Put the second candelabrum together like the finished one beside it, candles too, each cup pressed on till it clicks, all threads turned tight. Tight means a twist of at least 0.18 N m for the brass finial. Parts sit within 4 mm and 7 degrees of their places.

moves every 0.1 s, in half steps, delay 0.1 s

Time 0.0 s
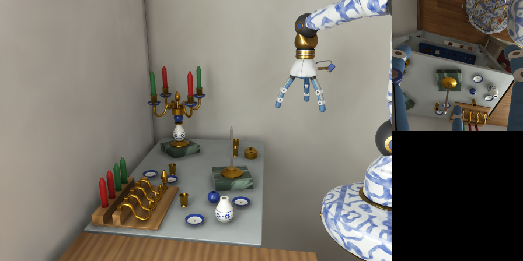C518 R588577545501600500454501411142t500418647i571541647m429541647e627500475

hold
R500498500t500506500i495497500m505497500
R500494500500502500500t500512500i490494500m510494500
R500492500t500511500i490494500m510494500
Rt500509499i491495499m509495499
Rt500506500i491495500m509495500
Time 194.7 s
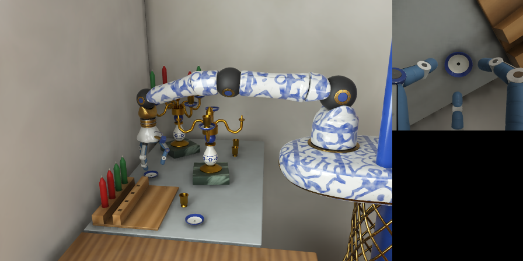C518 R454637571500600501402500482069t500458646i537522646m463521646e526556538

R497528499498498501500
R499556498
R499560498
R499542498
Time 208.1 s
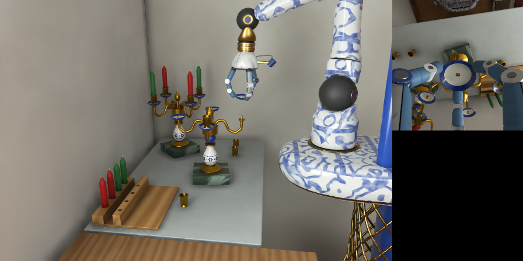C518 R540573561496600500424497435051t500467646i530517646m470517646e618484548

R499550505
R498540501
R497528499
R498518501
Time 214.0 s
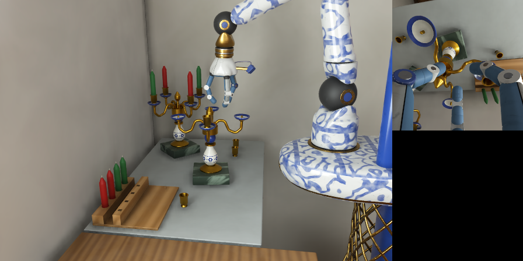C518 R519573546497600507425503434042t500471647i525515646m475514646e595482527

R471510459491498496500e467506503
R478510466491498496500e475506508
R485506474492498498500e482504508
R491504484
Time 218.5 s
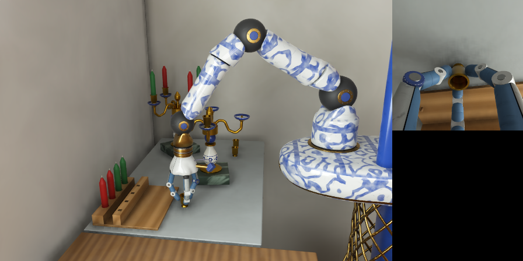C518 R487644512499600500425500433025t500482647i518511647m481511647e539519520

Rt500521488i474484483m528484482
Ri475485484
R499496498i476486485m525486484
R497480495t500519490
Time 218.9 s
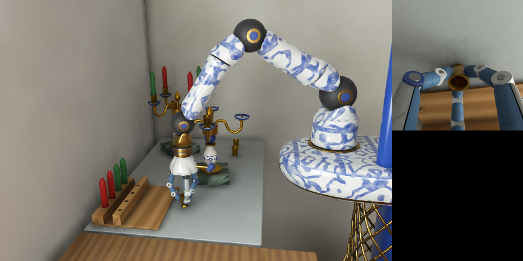C518 R487644512499600500425500433021t500483646i517510645m483510646e539519520

R494460490500502500500m525486484
R488432491499512498500
R481408499499524498500t500520489i475485484m527485483
R480392521499538498500t500523486i472484480m530483479
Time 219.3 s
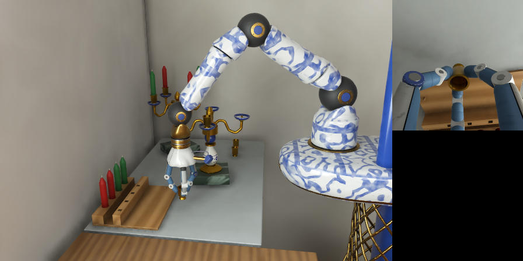C518 R484631511500600500420500440021t500483646i517510645m483510646e543513520

R486388543501548497500t500525485i469482477m533482476
R491390561501552497500t500526484i467481475m534481474
R495396570501554497500
R495400579501554497500
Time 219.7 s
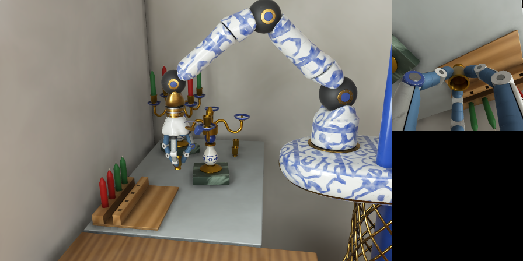C518 R482608522501600500404501473021t500484645i516510645m483510646e551504523

R497404583501554497500
R499408589501552497500
R500414591501552497500
R499420598502554496500
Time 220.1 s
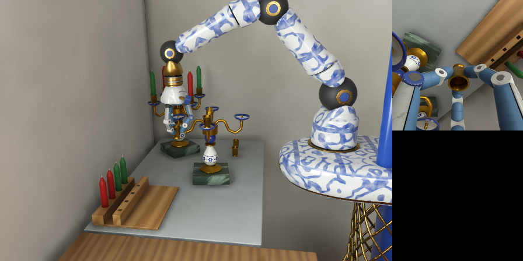C518 R482589540502600500401502511021t500484645i516510645m483510646e556499528

R501426601502554496500
R502434603501548497500
R501448601502538499500
R499474582502524499500
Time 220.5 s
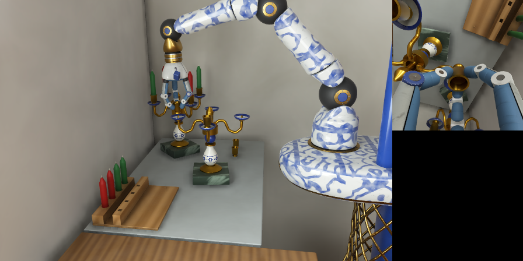C518 R482575562504600499410504544021t500484645i516510645m483510646e556500535

R501498557
R500506528502502499500
R501504509
hold
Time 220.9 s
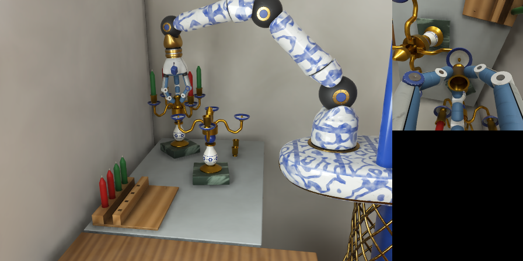C518 R482575569505600500413504548021t500484645i516510645m483510646e554502538

hold
R498512497503500501500t500528482i467480473m536481471
R499526494504500500500t500529481i466479471m538480469
R499528494i465479470
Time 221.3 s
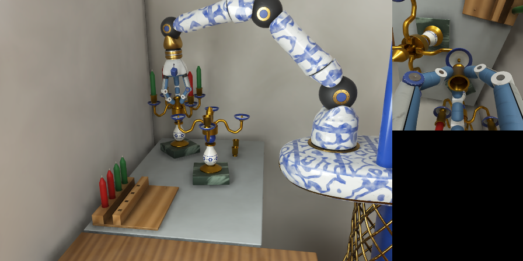C518 R482578569505600502413503548020t500484645i516510645m483510646e554503537

R501522497
R502516499
R500512500
R500512500
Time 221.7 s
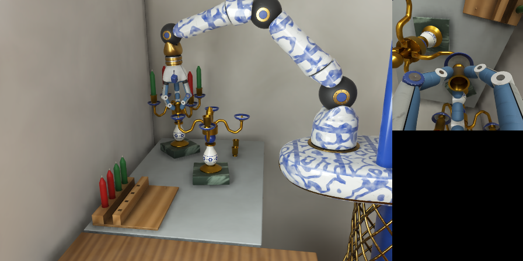C518 R482582568505600502413503548020t500484645i516510645m483510646e553503537

R500514500
R502518499
R502522499
R502524499
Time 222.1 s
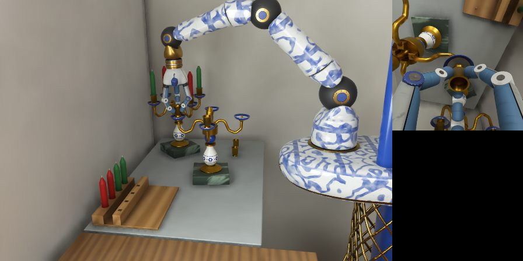C518 R482585568504600502413503548020t500484645i516511645m483510646e553503537

R502526499
R502522499
hold
R500506500
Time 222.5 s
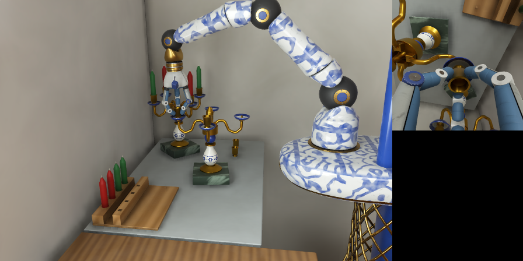C518 R482586568504600502412502548020t500485645i515511645m483511646e553503537

R500498500
R500498500
Rt500527483i466478471m538479468
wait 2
R503496501500500504500
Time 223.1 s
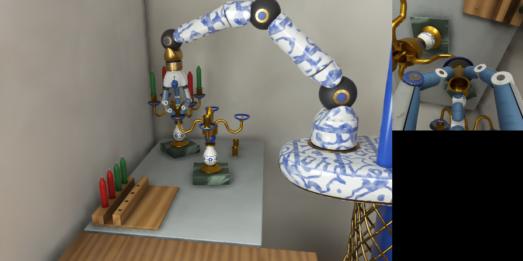C518 R482586568505600502413503548020t500484645i516510645m483510646e553504537

R504490500501500506500
R506488499501500509500
R506490499501500509500
hold
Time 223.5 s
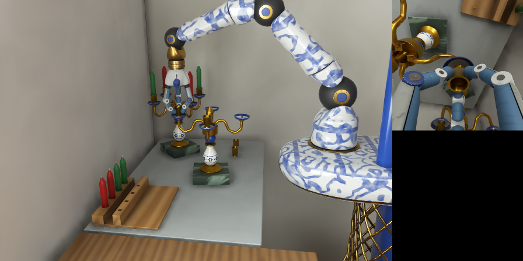C518 R483584568499600503413498548020t500484645i516510645m483510646e556500536

hold
hold
R496504500499500494500t500522488i472483480m531484478
R491508501500500488500t500508497i490493495m512494495
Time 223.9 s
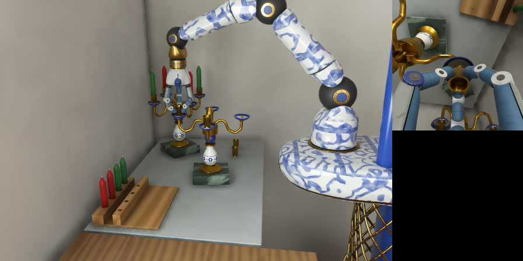C518 R483584568500600502412499548020t500484645i516510645m483510646e556501537

R492506502498500489500t500499500i500500501m500500501
R498498501i501500500m499500500
R504472500500500504500t500499499i501501499m499501499
R504448500502500508500t500499499i501501499m499501499
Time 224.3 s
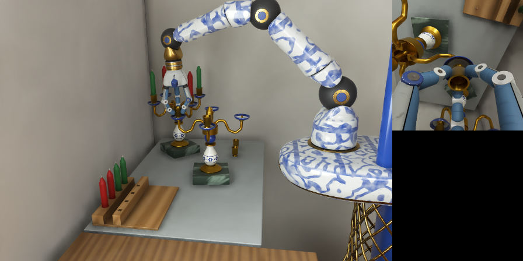C518 R482583569504600502413502548026t500481646i519512646m480511647e554503537

R512434505501500509500t500494500i504502499m496503499
R523438516501500506500t500491501i506503501m495503500
R548456546t500492501i505502501
R574474571i503501501
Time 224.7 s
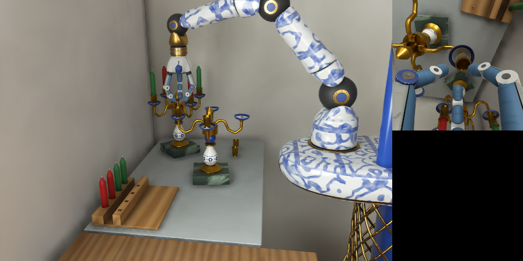C518 R487571572499600503412497548038t500473646i523514646m476514646e561496537

R589492589
R594506593497498499500t500499500i501500500
R593522592
R593532592
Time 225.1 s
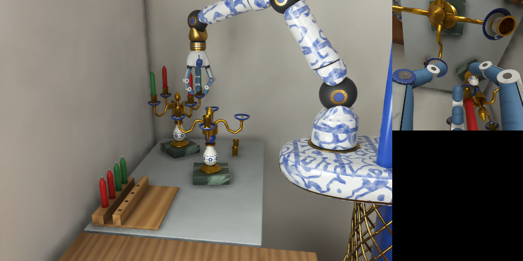C518 R506572591499600501412498548041t500471646i524514646m475514646e571492543

R591544588
R587552586
R584564581501498497500
R580574574
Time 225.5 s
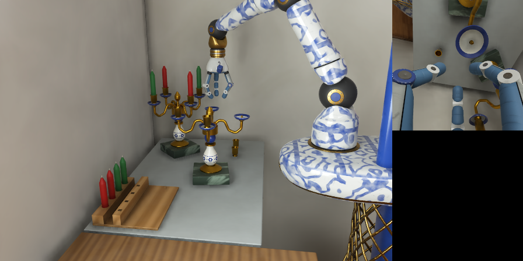C518 R525583609499600501412499547041t500471646i525514646m475515646e574492550

R573588566500498500500e489520541
R566598557
R552610541
R541620527501500497500
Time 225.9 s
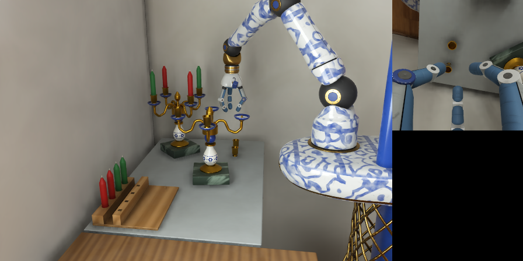C518 R539604621499600500411499546041t500471646i525514646m475515646e572497560

R526626508
R512622493500498500500
R501600486
R494572482
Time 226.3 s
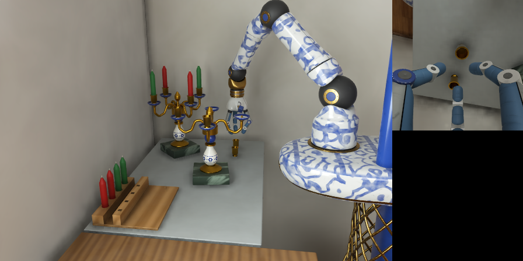C518 R542628621500600499411500545041t500471646i525514646m475515646e566507569

R495538487
hold
hold
hold
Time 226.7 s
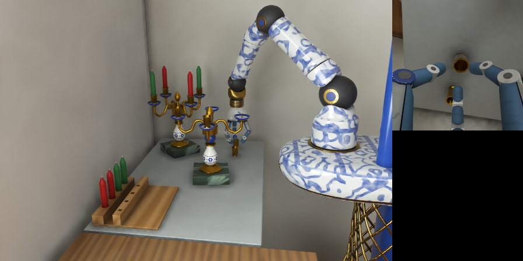C518 R542633619500600500411500545041t500471646i525514646m475515646e564509570

R494524494
R490548487500502500500
R492554491
R495542496
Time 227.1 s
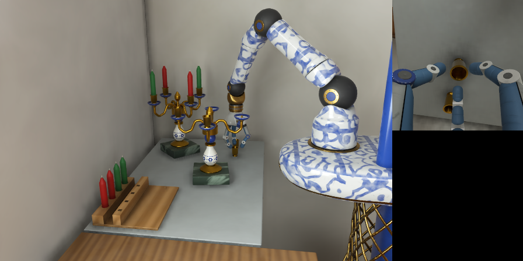C518 R540641617500600500411500546041t500471646i525514646m475515646e561513573

R500522500
hold
hold
hold
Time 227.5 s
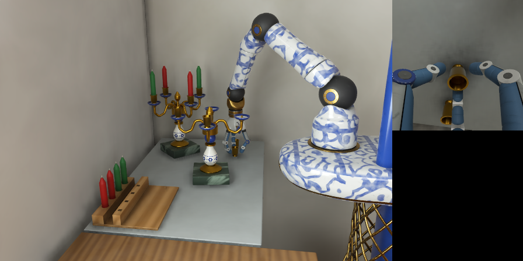C518 R540644617500600500411500546041t500471646i525514646m475515646e561515574

Rt500502500i498499500m502499500
Rt500504500i496498500m504498500
Rt500504500
Rt500504500i496498500m504498500
Rt500504500i496498500m504497500
Rt500504500
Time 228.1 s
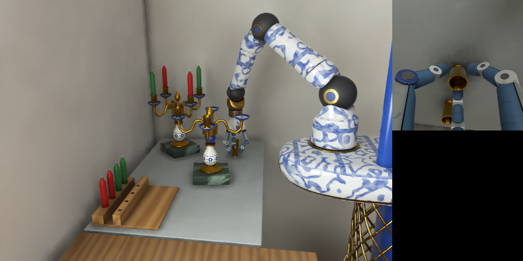C518 R540644617500600500411500546032t500476646i520512646m479512646e561515574

Rt500504500i496498500m504497500
Rt500504500i496498500m504498500
Rt500499500i500499500m501500500
Rt500510495i487492493m514492492
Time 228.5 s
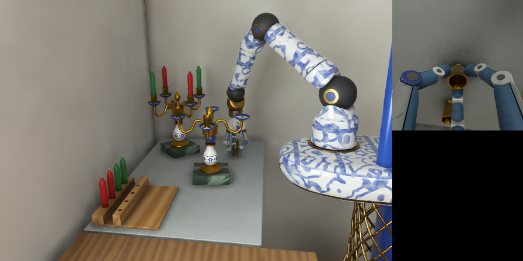C518 R540644617500600500411500546026t500479647i518510647m482511647e561515574

Rt500521489i474485483m527484482
Rt500528483i466481473m534480473
R500496500t500527484i468482475m533482475
R502478503500498500500
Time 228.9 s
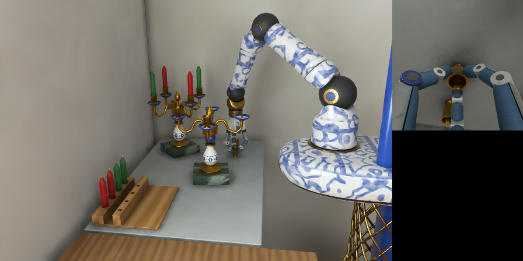C518 R540644617500600500411500546021t500482645i516510645m483509646e561515574

R504452507500494500500
R505422513500480500500
R506396518500464500500
R500380512497448499500
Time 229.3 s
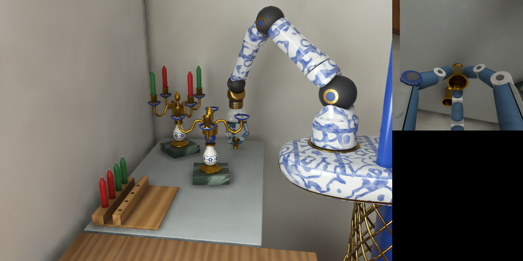C518 R541629620500600500406500533021t500482645i516510645m483509646e567507570

R491376501497438499500
R479378487498434501500
R470378476498434501500
R463384464498434501500
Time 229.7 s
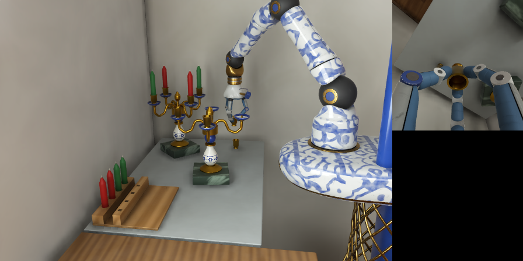C518 R537603618500600499401499488021t500482645i516510645m483509646e576496562

R455392455497434502500
R446400443497434502500
R442408437497436502500
R435422429497440502500
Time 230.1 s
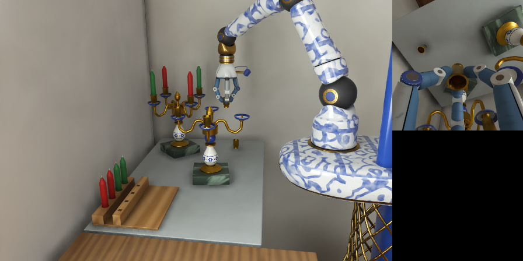C518 R527582607499600497417498444021t500482645i516510645m483509646e581491554

R436442431498450501500
R448470442498468501500
R464496458498486501500
R481506479498496501500
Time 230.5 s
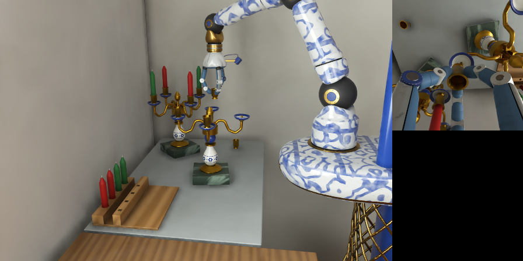C518 R516575595500600496434497425021t500482645i516510645m483509646e579490550

hold
hold
Ri469480476
R501500502t500527483i468479473m535481472
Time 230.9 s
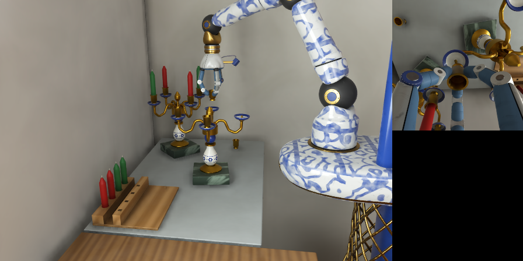C518 R515575594500600495434496425021t500482645i516510645m483509646e579490550

R499510505t500528482i466479471m536480470
R498520508t500529482
R499524505m536480470
R500522500
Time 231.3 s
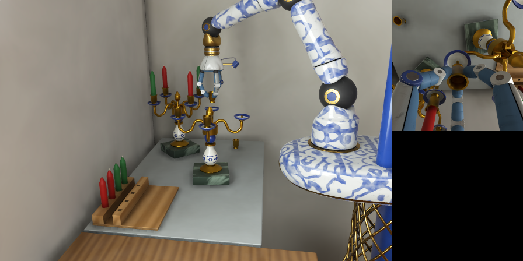C518 R515579595500600495434496425021t500482645i516509645m484509645e578491552

R499516498501500502500
R500512500
R500510500
R500512500
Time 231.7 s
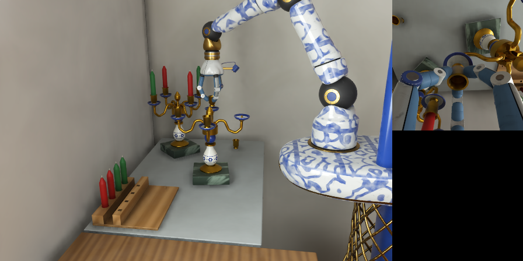C518 R515582595499600496434496425021t500482645i516509645m484509645e577491552

R499518498
R501522497
R501526497
R499532498
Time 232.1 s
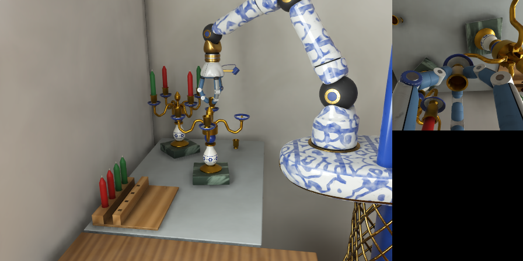C518 R515584595499600496434496425020t500482645i516508644m485510645e577492552

hold
Rm532477473
R502498499i464484472
R502490499
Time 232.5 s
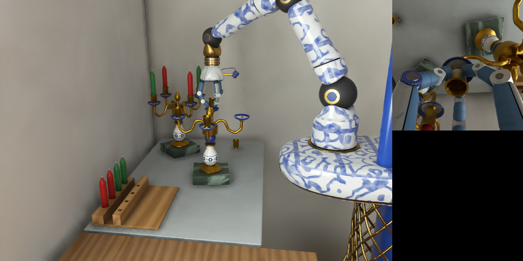C518 R515586595499600496434496425019t500482645i517506644m487511644e576492553

hold
R501494502i464484472m531476472
hold
hold
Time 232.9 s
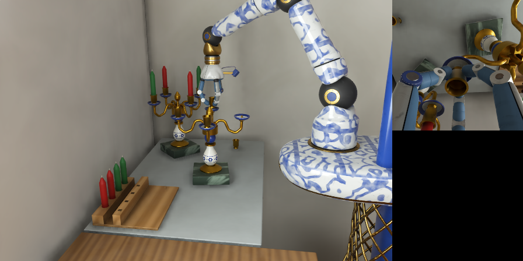C518 R515585595499600496434496425019t500482645i516506644m486511644e576492552

R497502499503498494500t500523487i472487481m525482481
R495506499507498489500t500508496i489495495m509493495
R495504499507500492500t500499500i500500501m500500501
Rt500499500i501500500m499500500
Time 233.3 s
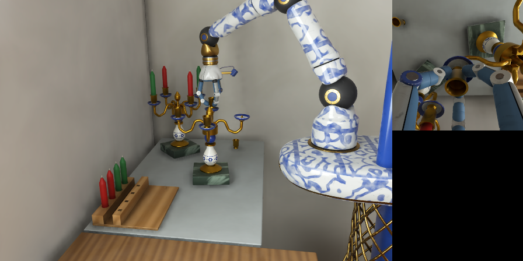C518 R514586595504600499434502424022t500480645i517507645m485511645e574493552

Rt500499500i501501500m499501500
R500500500t500499499i501501499m499501499
R499488498
R499478498
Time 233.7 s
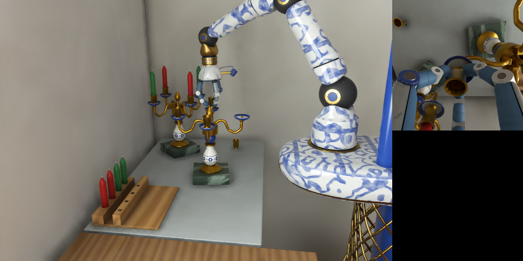C518 R514585595504600499434502425026t500478645i519508645m484512645e574493552

R500480500
hold
hold
hold
Rt500501502i498502502m499497502
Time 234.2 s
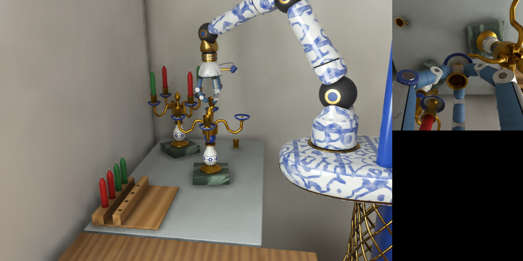C518 R514582595504600499434502425027t500478645i519508645m483513645e575492551

hold
Rt500502501i497501501m501497501
Ri496499500m504498500
Rt500499500i496498500m501500500
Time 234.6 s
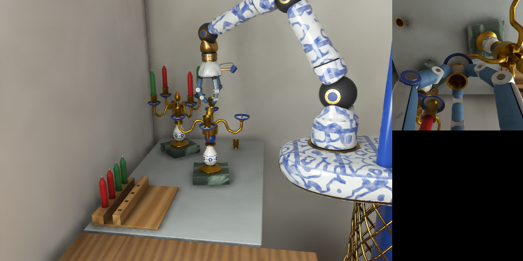C518 R514582595504600499434502425026t500479647i518510647m482510647e575492551

Rt500515493i482490490m518490490
Rt500529483i467481473m534480473
Rt500532480i464480468m537479468
Rt500528484i468482475m533481474
